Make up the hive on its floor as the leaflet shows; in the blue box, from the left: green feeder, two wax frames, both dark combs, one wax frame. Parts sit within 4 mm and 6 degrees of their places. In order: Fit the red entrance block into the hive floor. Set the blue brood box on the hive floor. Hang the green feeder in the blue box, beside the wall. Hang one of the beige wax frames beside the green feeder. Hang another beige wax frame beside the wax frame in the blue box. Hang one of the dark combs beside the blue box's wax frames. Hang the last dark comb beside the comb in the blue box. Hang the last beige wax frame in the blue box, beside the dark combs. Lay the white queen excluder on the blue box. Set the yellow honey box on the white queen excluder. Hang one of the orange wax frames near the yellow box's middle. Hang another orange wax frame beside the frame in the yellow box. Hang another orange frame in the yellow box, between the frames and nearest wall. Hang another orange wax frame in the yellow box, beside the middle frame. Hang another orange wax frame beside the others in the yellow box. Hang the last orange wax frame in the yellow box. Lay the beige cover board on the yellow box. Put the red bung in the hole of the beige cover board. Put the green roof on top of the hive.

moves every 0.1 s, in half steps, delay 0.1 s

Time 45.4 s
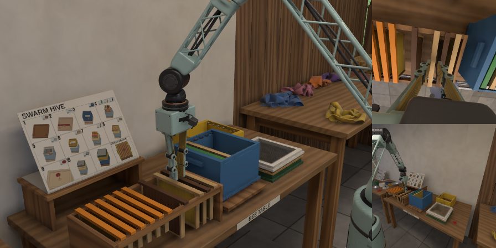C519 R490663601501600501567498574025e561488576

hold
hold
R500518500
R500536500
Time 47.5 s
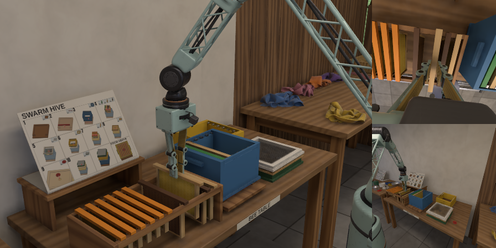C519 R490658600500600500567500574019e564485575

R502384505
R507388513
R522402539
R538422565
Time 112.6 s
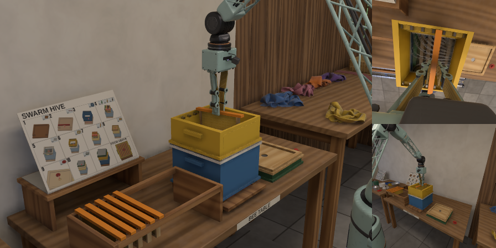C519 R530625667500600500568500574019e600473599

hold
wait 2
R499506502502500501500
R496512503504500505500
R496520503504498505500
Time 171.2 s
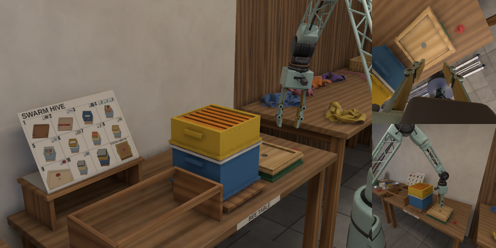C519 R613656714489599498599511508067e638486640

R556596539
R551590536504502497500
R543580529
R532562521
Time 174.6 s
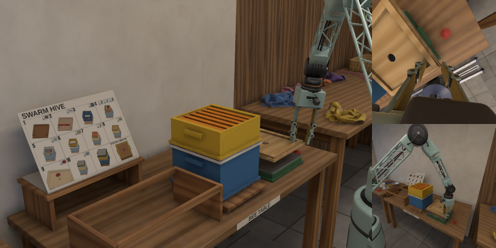C519 R631678726489599500599511506055e647499657

R496382495
R492384494
R489384492
R484384487
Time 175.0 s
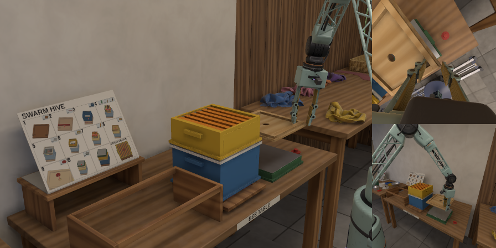C519 R631654726488599500599512505055e648487643

R482386482497500501500
R475388475
R465394468
R453408457
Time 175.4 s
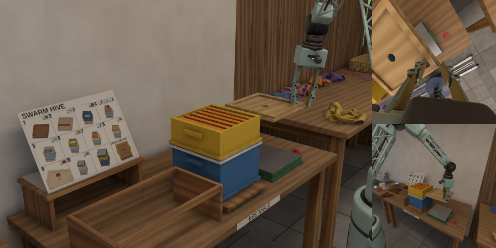C519 R627631722489599500599511506055e647476628

R439426443
R425452431497500501500
R418472423
R415486421
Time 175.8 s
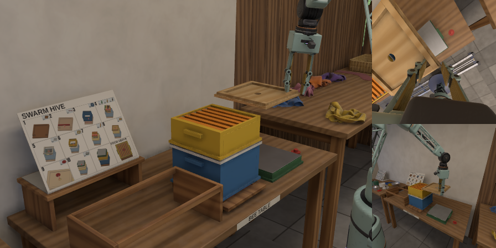C519 R615616711490600501599509505055e643469613

R416488420495498504500
R414488419495498504500
R414490419
R414494419495498504500
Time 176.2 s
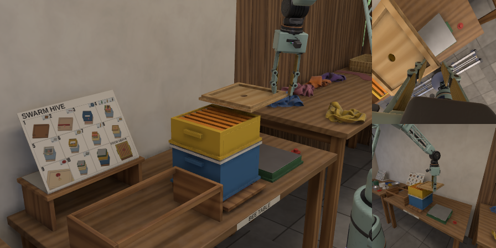C519 R598613695493600501600507505055e637464601

R416498420495500504500
R415504421496500503500
R418508423
R428514431
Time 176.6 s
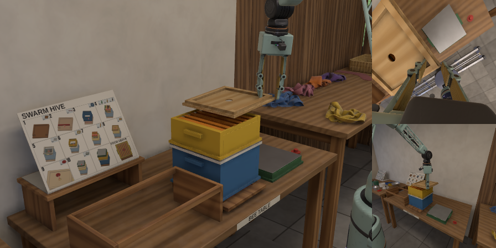C519 R581613679495600501600505504055e631462591

R443520445
R462522464
R479520480
R493512492
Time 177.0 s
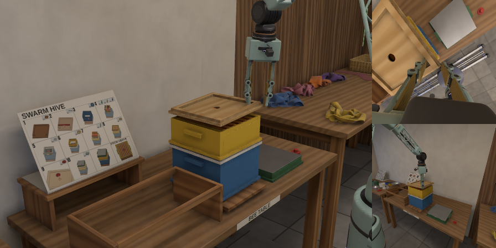C519 R569616668495600501600505505055e626462588

hold
hold
hold
R498506499
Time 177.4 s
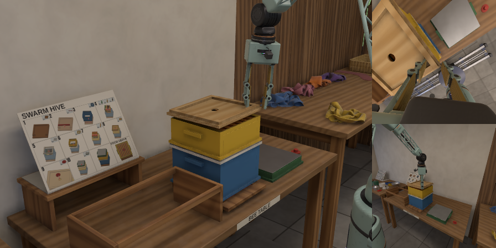C519 R568618666494600499600506505055e626462589

R496514498500498500500
R496518498
R498516499
R504510500
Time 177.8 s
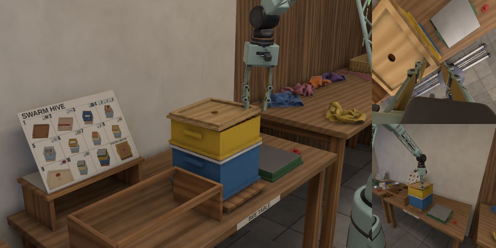C519 R567620666495600500600505506055e624463590

R509506500
R511502501
R509502500501500503500
R506504501500500504500
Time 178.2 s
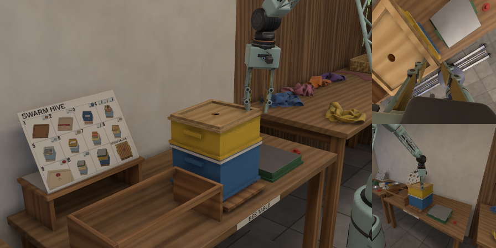C519 R568623666494600499600506506055e624463591

R504508500499500506500
R500512500499500506500
R498510499499500506500
R498504499
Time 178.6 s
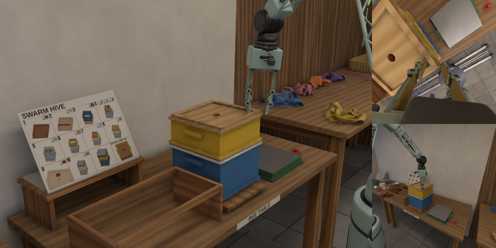C519 R569625666492600499600508506055e625463592

hold
R499500497
hold
hold
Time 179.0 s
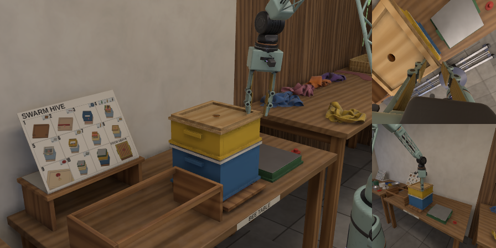C519 R569625666491600499599509506055e625463592

hold
R499500502499500502511
hold
hold
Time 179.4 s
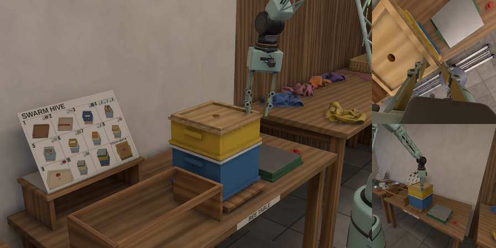C519 R569626666491600499599509506055e625463592

hold
R501498498500500500500
R500486500501500494500
R504472505502500488500
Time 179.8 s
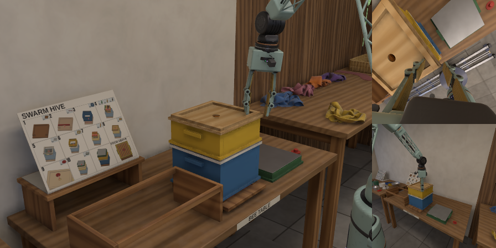C519 R569625666491600499599510506066e625463592

R518464525501500485500
R538466552499500488500
R555488576499500493500
R563512587500500496468
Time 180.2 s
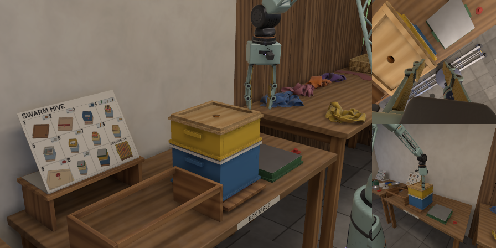C519 R573619671498600500600502506066e625463592

R564536593
R565548591501502498500
R563556587
R562562584
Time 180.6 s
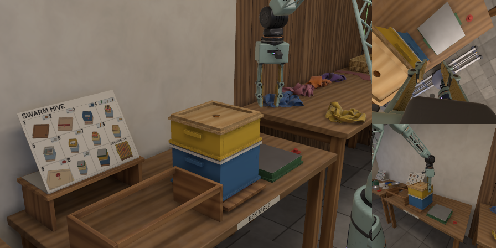C519 R585624689499600498600501505046e627468605

R559564581
R559570581
R558572578
R557574577
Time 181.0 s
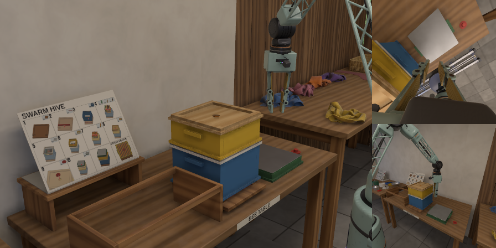C519 R598637705499600498600501505034e628476623

R554576574
R553578575
R554580574
R554582574
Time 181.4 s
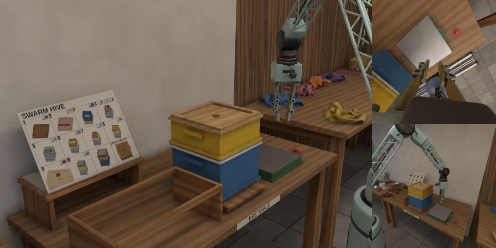C519 R607650719499600498600501505034e631487640

R552584573505502498500
R550584572
R551584570
R550586569
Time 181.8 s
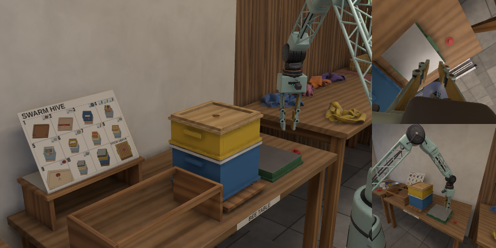C519 R619669736500600497600501504034e635500656

R551588567
R547584565
R541572555
R533560544
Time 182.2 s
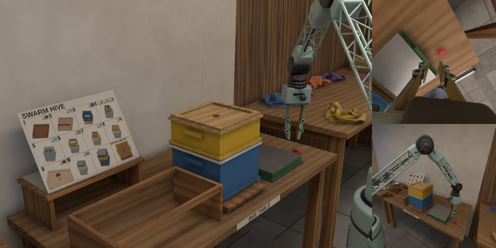C519 R628684748500600497600500504034e640516671

R524544533
R518532525
R510518512
hold
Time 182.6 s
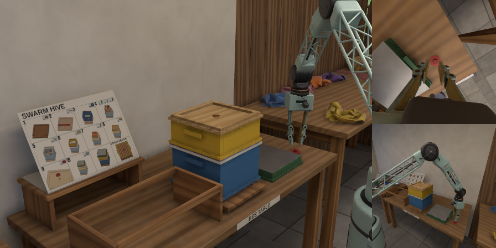C519 R635696757500600498600500504034e643525678

hold
hold
R499512497
R500522496
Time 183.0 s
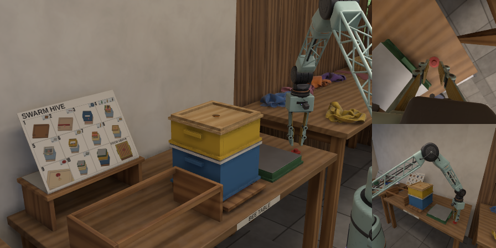C519 R635696757500600500600500504034e643525678

R500534496
R501536498
R501530498
R500520500
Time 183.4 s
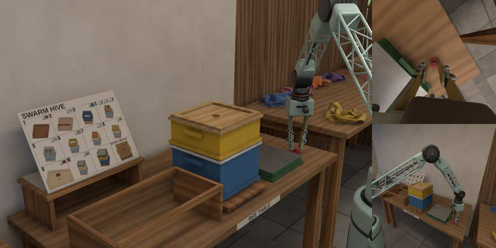C519 R635702757500600500600500504034e643528680

hold
R499504502
hold
R500500500500500500466
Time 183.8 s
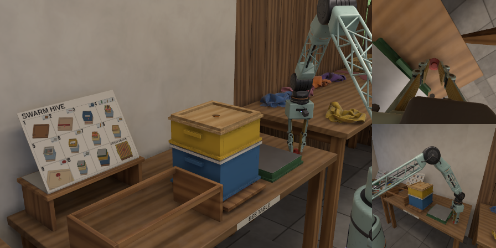C519 R635705757500600500600500504034e643530681

hold
hold
hold
hold
